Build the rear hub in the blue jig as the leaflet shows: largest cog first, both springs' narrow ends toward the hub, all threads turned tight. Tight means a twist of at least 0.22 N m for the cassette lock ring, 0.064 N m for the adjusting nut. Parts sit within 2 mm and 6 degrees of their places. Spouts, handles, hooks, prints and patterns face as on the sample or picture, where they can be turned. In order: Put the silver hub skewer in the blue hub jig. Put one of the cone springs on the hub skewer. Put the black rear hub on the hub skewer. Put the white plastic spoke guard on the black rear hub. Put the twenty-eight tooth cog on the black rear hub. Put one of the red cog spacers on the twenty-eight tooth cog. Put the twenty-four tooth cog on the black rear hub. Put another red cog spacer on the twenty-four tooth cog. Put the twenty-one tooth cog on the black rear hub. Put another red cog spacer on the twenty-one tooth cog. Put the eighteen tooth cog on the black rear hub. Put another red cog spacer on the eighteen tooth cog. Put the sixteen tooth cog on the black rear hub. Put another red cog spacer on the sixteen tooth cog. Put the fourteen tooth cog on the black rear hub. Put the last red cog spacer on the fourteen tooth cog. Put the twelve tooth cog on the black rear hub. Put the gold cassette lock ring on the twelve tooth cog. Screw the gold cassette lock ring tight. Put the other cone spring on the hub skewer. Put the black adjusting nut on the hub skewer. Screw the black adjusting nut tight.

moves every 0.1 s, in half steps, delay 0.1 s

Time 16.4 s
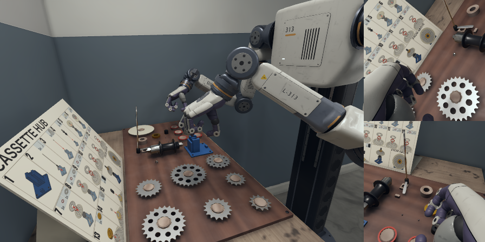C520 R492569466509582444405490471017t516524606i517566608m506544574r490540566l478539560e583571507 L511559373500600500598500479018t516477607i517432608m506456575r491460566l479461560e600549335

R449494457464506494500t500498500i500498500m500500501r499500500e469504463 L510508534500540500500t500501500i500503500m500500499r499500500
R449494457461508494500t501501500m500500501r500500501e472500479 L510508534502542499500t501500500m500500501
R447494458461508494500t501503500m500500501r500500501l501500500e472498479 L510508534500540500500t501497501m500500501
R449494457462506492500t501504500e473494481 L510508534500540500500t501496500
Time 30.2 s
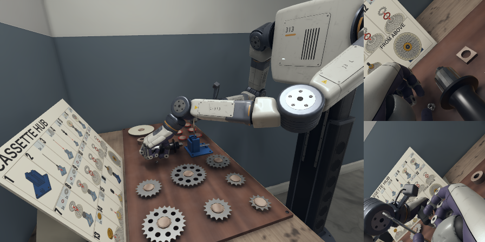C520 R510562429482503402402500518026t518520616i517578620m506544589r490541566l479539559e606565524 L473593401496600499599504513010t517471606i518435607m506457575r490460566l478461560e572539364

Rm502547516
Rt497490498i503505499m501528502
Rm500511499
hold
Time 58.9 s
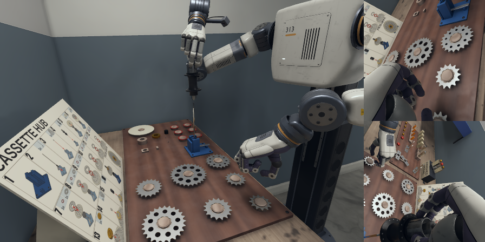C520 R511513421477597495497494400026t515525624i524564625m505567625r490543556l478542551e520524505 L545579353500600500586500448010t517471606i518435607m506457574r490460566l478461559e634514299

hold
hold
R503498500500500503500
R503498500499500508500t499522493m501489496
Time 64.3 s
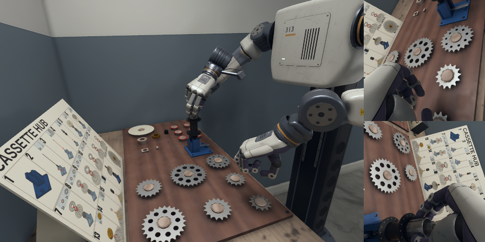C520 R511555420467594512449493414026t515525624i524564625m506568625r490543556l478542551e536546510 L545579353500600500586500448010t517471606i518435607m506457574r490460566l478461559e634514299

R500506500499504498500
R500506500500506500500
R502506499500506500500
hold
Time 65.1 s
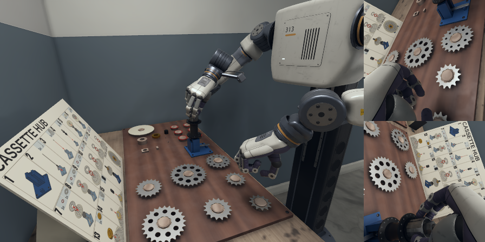C520 R511557420469594513445493417026t515525624i524564625m506568625r490544556l478542551e537547510 L545579353500600500586500448010t517471606i518435607m506457574r490460566l478461559e634514299

Rt499500500i500499500m500499500
Rt500498500i500502500m500502500
R500502500t500496500i500504500m500504500
Rt500490500i500513500m500510500r500499502l500499501
R500498500t500489500i500515500m500511500r500496505l501498505
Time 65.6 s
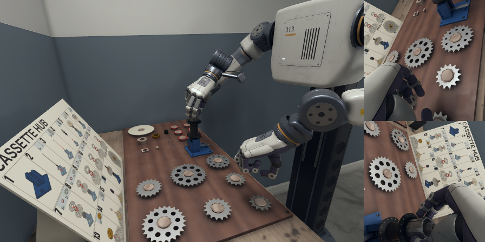C520 R511557420469594513445493417033t515522624i524567625m506571625r490544556l478542551e537547510 L545579353500600500586500448010t517471606i518435607m506457574r490460566l478461559e634514299

R500484500t500494500i500510500m500507500r500496505l500499503
R500466500r500499506l501499505
R500446500t500501500r500500504l501499504
R500432500r500501503
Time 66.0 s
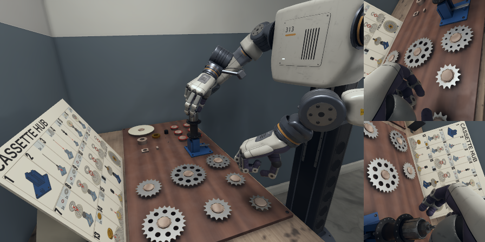C520 R511553420469594513445493417051t515514624i524580626m506580625r490540562l478540556e536546509 L545579354500600500586500448010t517471606i518435607m506457574r490460566l478461559e634514299

R500438500r500500502l500499502
R500450500r500500502
R500472500l500500501
hold
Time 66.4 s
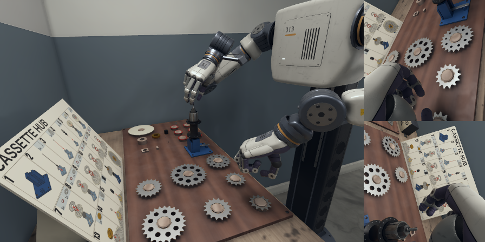C520 R511541420469594513445493417051t515514624i524580626m506580625r490540565l478539559e531542504 L545579353500600500586500448010t517471606i518435607m506457574r490460566l478461559e634514299

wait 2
Rt500499500i499501500m500499500
Rt500494501i498507501m500488495
Rt500485501i495517501m499471479
Rt500478500i494522499m500467460
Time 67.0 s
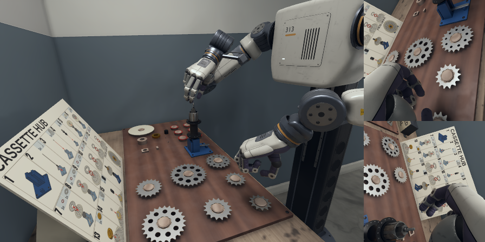C520 R511541420469594513445493417052t515513625i523582626m506577624r490540566l478539559e530542503 L545579353500600500586500448010t517471606i518435607m506457574r490460566l478461559e634514299

Rt501480498i494517497m501479461
Rt500488498i496509497m501492475
Rt500495499m500499488
Rm500499494
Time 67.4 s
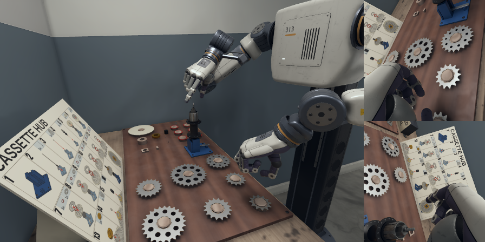C520 R511541420469594513445493417070t515489623i516604624m506544581r490540566l478539559e530542503 L545579353500600500586500448010t517471606i518435607m506457574r490460566l478461559e634514299

Rm500500496
hold
hold
R497498500t500501500i500498501
R484488506502496499500t500511501i500483499
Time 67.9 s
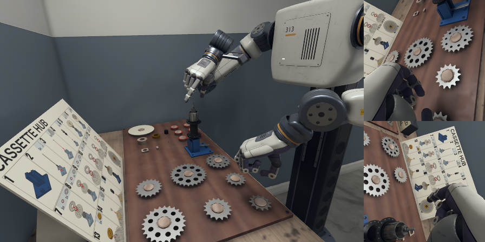C520 R511541420469594513445493417072t515488623i515606623m506544574r490540566l478539559e530542503 L545579353500600500586500448010t517471606i518435607m506457574r490460566l478461559e634514299

R467472514503492497500t500513501i500482498
R445454522505486496500t500513499i500486495
R429440528506484495500t500511493i501487484
R419432531506482492500t500513486i501489486
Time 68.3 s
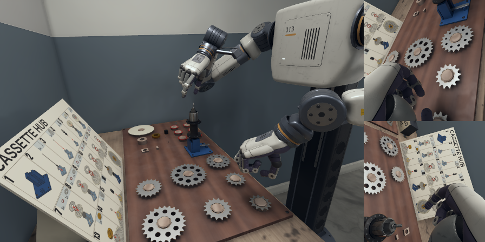C520 R505536423469594513449496414049t515501624i515587622m506544574r490540566l479539559e528538505 L545579353500600500586500448010t517471606i518435607m506457574r490460566l478461559e634514299

R418428532508480491500t501511484i500497492
R416428534509480492500t500504491i500499497
R414428535508480494500t499500498i499501499
R411438537506478492500t499503501i500496498m500500499r500500499l500500499
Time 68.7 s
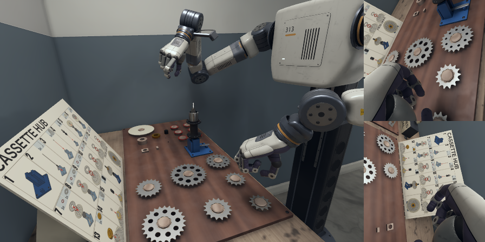C520 R489522429473595515461503408031t516515609i516578609m506544574r490540566l479539559e521526507 L545579353500600500586500448010t517471606i518435607m506457574r490460566l478461559e634514299

R408446543508474491500t500503498i500499500m501500500r500500501l501500500
R406468550512470490500t501505498i501495498m500500499r500500499l500500499
R409494553512468490500t501501497i500501500m500500501r500500501l500500501
R420532554512468490500
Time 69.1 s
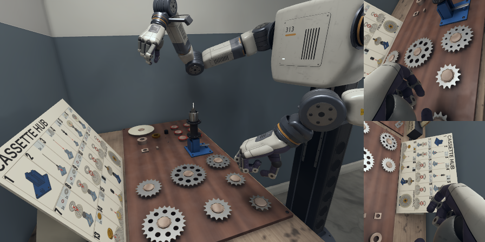C520 R471511438477596516479511403027t516518608i516575607m506544574r490540566l479539559e517515505 L545579353500600500586500448010t517471606i518435607m506457574r490460566l478461559e634514299

R434564552512468490500t500499499
R452588548512470490500
R468600540511474491500
R480608535509476492500
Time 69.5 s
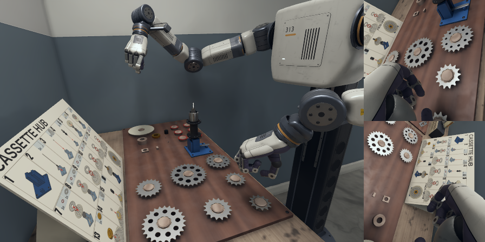C520 R457521448481596519501520402027t516518606i516576607m506544575r490540566l478539560e516513505 L545579354500600500586500448010t517471606i518435607m506457574r490460566l478461559e634514299

R486610533508478494500
R489608530508480494500
R489612530508480494500
R489610530508480494500
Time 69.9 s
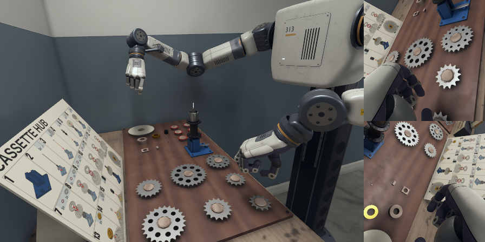C520 R454543456483596522518525405028t516518606i516576607m506544575r490540566l478539560e518519507 L545579353500600500586500448010t517471606i518435607m506457574r490460566l478461559e634514299

R487610532508480494500
R487610532508480494500
R489608530508480494500
R490606529508482494500
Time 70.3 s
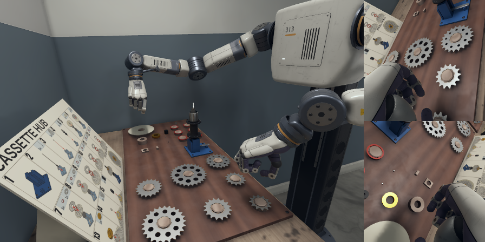C520 R452566462484596524532528410028t516518606i516577607m506544575r490540566l478539560e520523505 L545579353500600500586500448010t517471606i518435607m506457574r490460566l478461559e634514299

R491602526508484494500
R493584519505488496500
R496560508
R500532503501498502500m500500499
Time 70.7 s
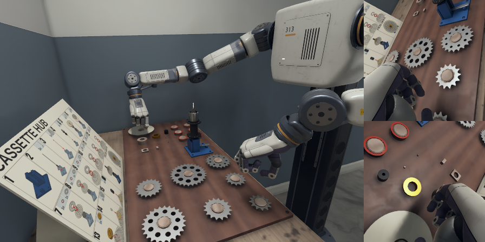C520 R450586467486595527544530415028t516518606i516577607m506544575r490540566l478539560e519525497 L545579353500600500586500448010t517471606i518435607m506457574r490460566l478461559e634514299

hold
R498500501
R498500501500500500500
hold
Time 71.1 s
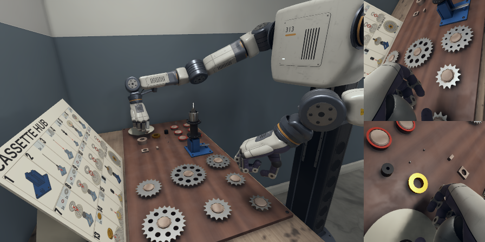C520 R450590468485595528544531416028t516518606i516577607m506544574r490540566l478539560e519526495 L545579354500600500586500448010t517471606i518435607m506457574r490460566l478461559e634514299

hold
R499510498501500502500
R499520498504500502500
R498524501505500503500
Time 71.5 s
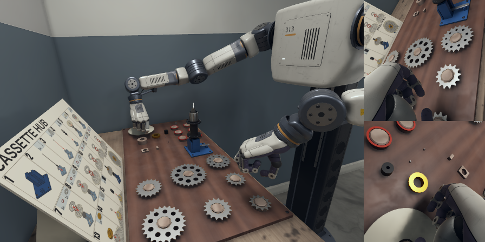C520 R450591468485595528544531416028t516518606i516577607m506544574r490540566l478539560e519526495 L545579353500600500586500448010t517471606i518435607m506457574r490460566l478461559e634514299

R497518503505500503500
R497510505505500503500
R496504508505500503500
R495498509505500503500
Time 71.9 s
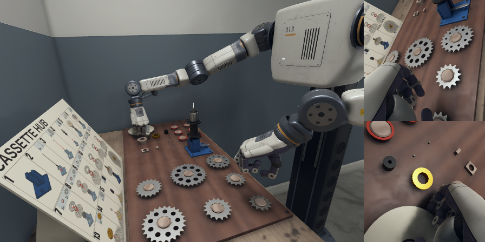C520 R449595468483593531544536417028t516518606i516577607m506544574r490540566l478539560e519527493 L545579353500600500586500448010t517471606i518435607m506457574r490460566l478461559e634514299

R495498509507500502500
R496498508507500502500
R496498508508500504500
R496496508509500505500i500498500
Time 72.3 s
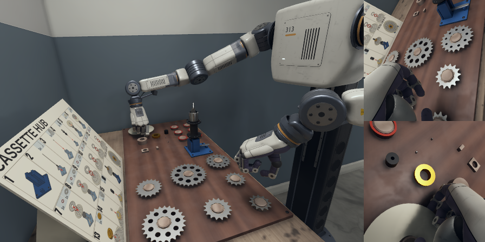C520 R448594470482592535543540419028t516518606i516578608m506544574r490540566l478539560e519526493 L545579353500600500586500448010t517471606i518435607m506457574r490460566l478461559e634514299

R496494508511500507500i500496500
R496496508511500507500
R500498503509500505500i500499500
R500498500
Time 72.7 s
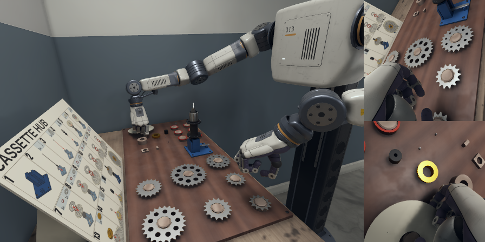C520 R447593472478588542541547422027t516518606i516576608m506544574r490540566l478539560e519527495 L545579354500600500586500448010t517471606i518435607m506457574r490460566l478461559e634514299

hold
hold
hold
hold
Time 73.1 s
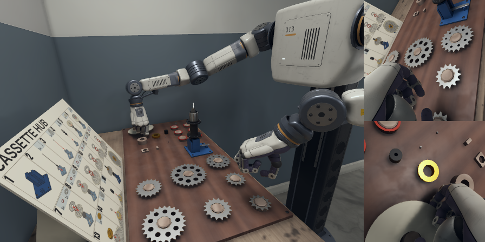C520 R447593472477587544541550423027t516518606i516576608m506544574r490540566l478539560e519527496 L545579353500600500586500448010t517471606i518435607m506457574r490460566l478461559e634514299

R502500499504500502500t501505500i501495500
R500500497507500505500
R502500496508500504500i501495500
R503500497508500504500t500502500i500495500
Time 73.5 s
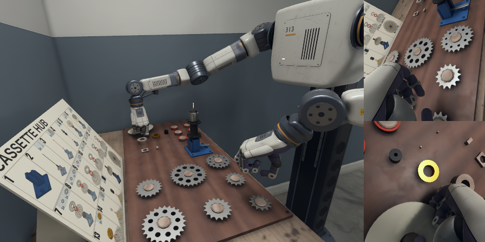C520 R447593471476586546540552424022t517521606i517573608m506544574r490540566l478539560e520528496 L545579353500600500586500448010t517471606i518435607m506457574r490460566l478461559e634514299

R502498496509500505500i500495500
R502500496509500505500t500501500i501495500
R502500496509500505500t501503500i501495500
R502500496508500504500t501504500i501495500
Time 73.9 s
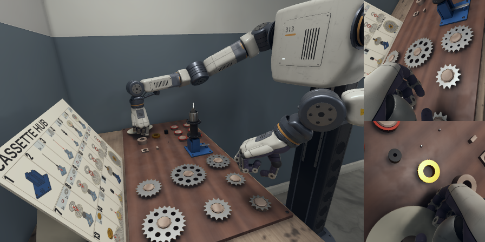C520 R448592471473582551538558428017t517523606i517567608m506544574r490540566l478539560e520528496 L545579353500600500586500448010t517471606i518435607m506457574r490460566l478461559e634514299

R502500496509500505500t500504500i500495500
R502498496508500506500t500504500i500494500
R502500496508500506500t500503500i500494500
R503500497508500504500t500504500i501494500
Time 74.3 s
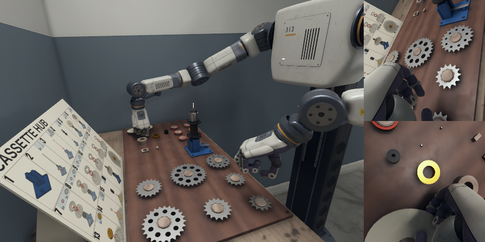C520 R448592470470577556536563432010t517528606i518561608m506544574r490540566l478539560e520529496 L545579353500600500586500448010t517471606i518435607m506457574r490460566l478461559e634514299

R502500496508500504500t500504500i501494500
R502500496509500505500t500504500i501494499
R502500496509500505500t500504500i500495499
R503500495509500505500t500504500i500497499
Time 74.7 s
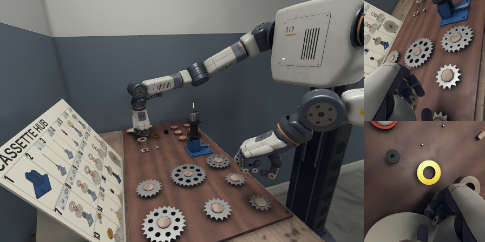C520 R448592470468573560534568435001t517532607i519554609m506544574r490540566l478539560e521529495 L545579353500600500586500448010t517471606i518435607m506457574r490460566l478461559e634514299

R502496496514500507500t500501500i500499500
R502492496518500509500t501502498i501497498r500500499l501500499
R502486496523500512500t501504496i501494496m500500497r500500497l501500497
R502482496527500514500t501506496i502493495
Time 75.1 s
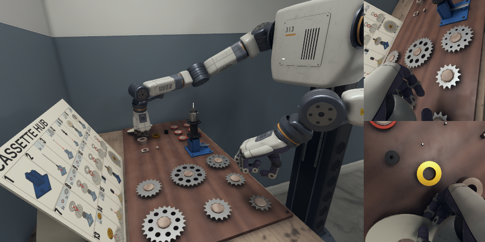C520 R448591469465565567530576442000t517535607i519552608m506544574r490540566l479539560e521530494 L545579354500600500586500448010t517471606i518435607m506457574r490460566l478461559e634514299

R503480497530500517500m500500497r500500497l501500497
R502480496530500517500t500507497i500494497m500500497r500500497l501500497
R500480497531500516500m500500497r500500497
R500478497531500516500t501508497m500500497r500500497l500500498
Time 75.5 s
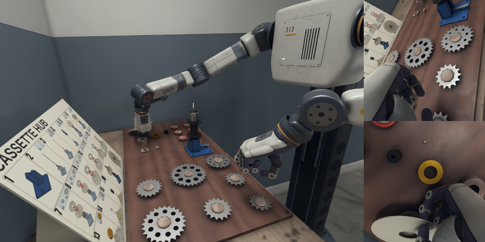C520 R449587469459547578521588459000t518536605i523549606m506544570r490540562l479539556e520530492 L545579353500600500586500448010t517471606i518435607m506457574r490460566l478461559e634514299

R503470497533498517500i497494497m500500497r500500497l500500498e494490484
R510460494534498519500t502508497m500500497l500500498
R533442486527494517500
R556428477517488512500i499493495m500501497r500501498l500501498
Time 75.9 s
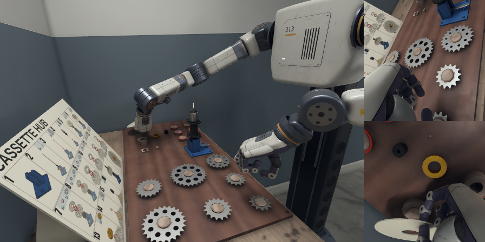C520 R449579469454523586511597480000t517537606i522549607m506544566r491540559l479539553e519528488 L545579353500600500586500448010t517471606i518435607m506457574r490460566l478461559e634514299

R573420475509484505500
R581416472505482503500
R581418469503482503500i500493495r499501499l500501499e484456534
R581416466501482502500e465402524
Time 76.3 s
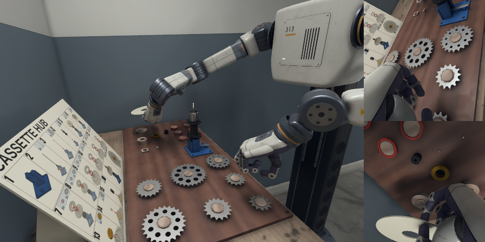C520 R462564463444513582506599489000t517537606i521549608m506545563r491541557l479540551e519526496 L545579354500600500586500448010t517471606i518435607m506457574r490460566l478461559e634514299

R581418469503482500500e459366511
R583418472503484500500t502508496r500502499l500501500e466356497
R585420471503484500500e477372482
R585422468503484500500e487382469 Le500500500
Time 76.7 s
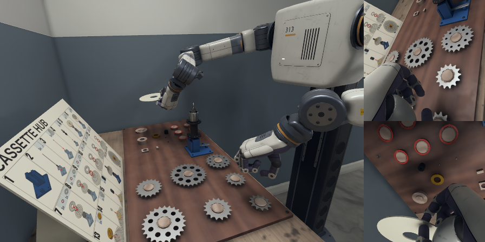C520 R478547456433510573506599491000t517537606i519550608m506545563r490542556l478541551e513504499 L545579353500600500586500448010t517471606i518435607m506457574r490460566l478461559e634514299

R586430459503482500500e493394457
R588440450501478502500e500402438
R591458437501476502500e505414418 Le499494498
R590476427501476502500e514416395
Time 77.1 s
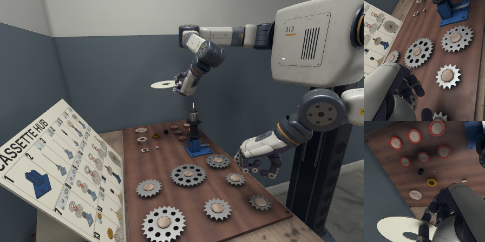C520 R495533448423508563505600494000t517537606i519550608m506545563r490543556l478542551e511482491 L545579354500600500586500448010t517471606i518435607m506457574r490460566l478461559e634514299

R584500420503476500500e522428377
R576522416504476502500e530446371
R563540416504478502500e530486376
R550550422501480502500e525518396
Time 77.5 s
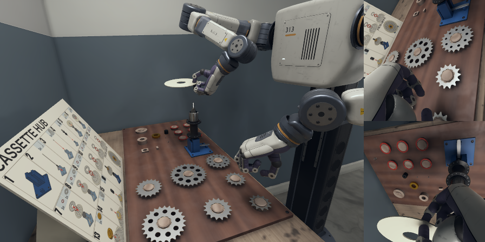C520 R511532432413505549504600497000t517537606i519550608m506545563r490543556l478542551e515468468 L545579353500600500586500448010t517471606i518435607m506457574r490460566l478461559e634514299

R536548436500484500500
R524540454500488500500
R514524476
hold
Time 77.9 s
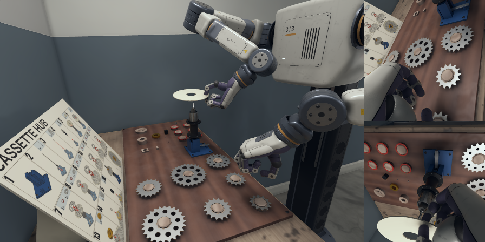C520 R519541418408504538504600499000t517537606i519550608m506545563r490543556l478542551e519473451 L545579353500600500586500448010t517471606i518435607m506457574r490460566l478461559e634513299

hold
hold
hold
R501508502494500499500
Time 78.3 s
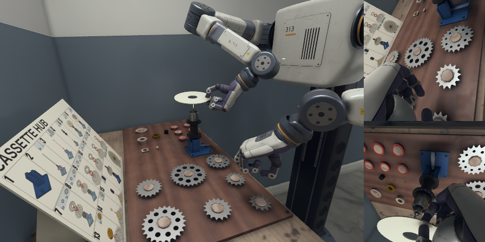C520 R520542417407504538504600499000t517537606i519550608m506545563r490543556l478542551e519474450 L545579354500600500586500448010t517471606i518435607m506457574r490460566l478461559e634513299

R504518505489500499500
R505528509485500497500
R502534509485500497500
R502542506
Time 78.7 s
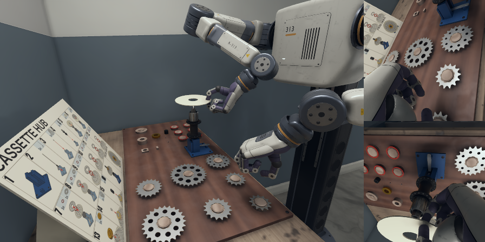C520 R520546418408507537505600492000t517537606i519550608m506545563r490543556l478542551e518475451 L545579353500600500586500448010t517471606i518435607m506457574r490460566l478461559e634513299

R500546503
R500536500498500501500
R500528500
R502516499
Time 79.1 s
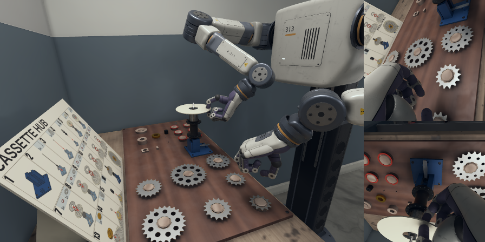C520 R520554419408509537505599488000t517537606i519550608m506545563r490543556l478542551e517481451 L545579353500600500586500448010t517471606i518435607m506457574r490460566l478461559e634513299

R500512500
R500510500
R500508500
R500504500
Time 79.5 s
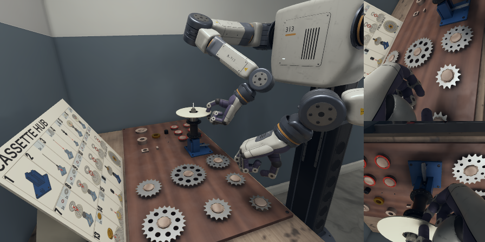C520 R520557419408509537505599488000t517537606i519550608m506545563r490543556l478542551e517483450 L545579354500600500586500448010t517471606i518435607m506457574r490460566l478461559e634513299

R500502500
hold
hold
hold
R500508500
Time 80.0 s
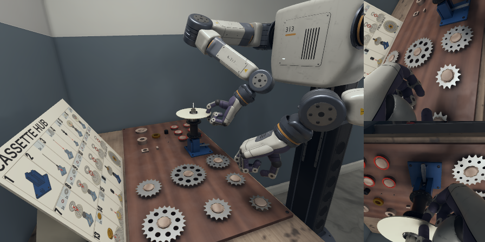C520 R520558419408509537505599488000t517537606i519550608m506545563r490543556l478542551e517483450 L545579353500600500586500448010t517471606i518435607m506457574r490460566l478461559e634513299

R500516500
R500522500
R500522500
R500522500
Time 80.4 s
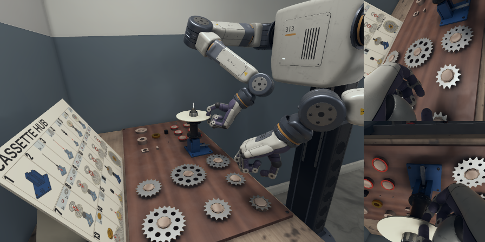C520 R520561419408509537505599488000t517537606i519550608m506545563r490543556l478542551e518485450 L545579353500600500586500448010t517471606i518435607m506457574r490460566l478461559e634513299

R500520500
hold
R500504500
hold
